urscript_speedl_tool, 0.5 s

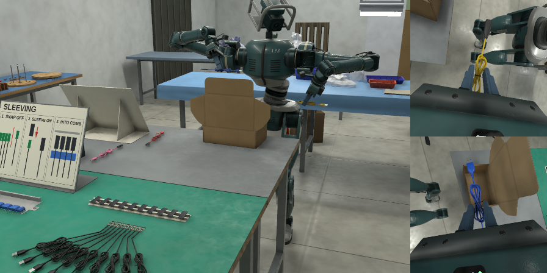R 72 305 2063, 29 82 -50, -40 -38 -84, 21. L 486 466 1985, -33 85 41, 42 -25 87, 21. Base. Camera 1436, -1 31 95, 100 2 0

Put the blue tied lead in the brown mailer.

speedl(in_tool([0.000, 0.000, 0.000, 0.00, 0.00, 0.00]), a=5) # right
rq_move(255) # right
speedl(in_tool([0.000, 0.000, 0.000, 0.00, 0.00, 0.00]), a=5) # left
rq_move(255) # left
set_base([-0.017, -0.071, 0.016])
